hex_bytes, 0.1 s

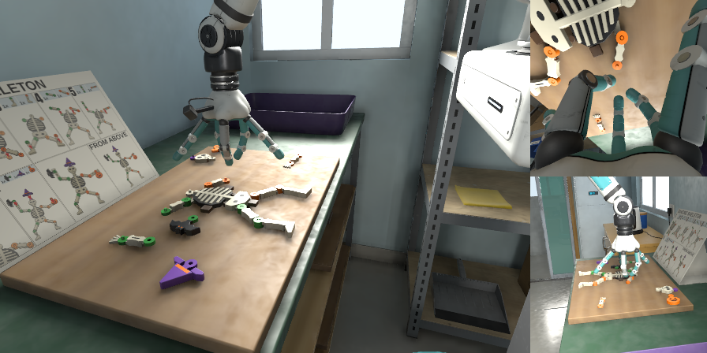R -87 247 699, 0 100 0, 6 0 100, 25, tips 0 -20 147, 112 -36 130, 12 17 147, -12 17 146, -113 -36 129. Base. Camera 325, -1 39 92, 100 4 0

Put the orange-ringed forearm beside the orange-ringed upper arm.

78B8747ED8008039DFD70800800800800800800800800800800800800800800800800800800
